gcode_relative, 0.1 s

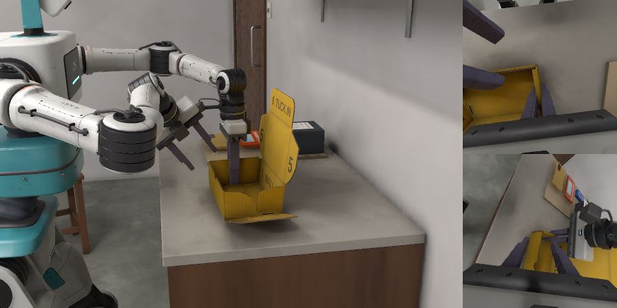R 429 -13 945, 46 49 -74, 82 10 57, 60. L 518 38 860, 0 0 -100, -5 100 0, 9. Base. Camera 342 -1226 1337, 13 94 -31, 99 -14 -2

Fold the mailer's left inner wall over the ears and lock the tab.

T1 G91 G1 X7.3 Y10.9 Z-12.7 A0.1 B-0.2 C-0.1 S60.2
T2 G91 G1 X0.0 Y0.0 Z0.0 A0.0 B0.0 C0.0 S0.0
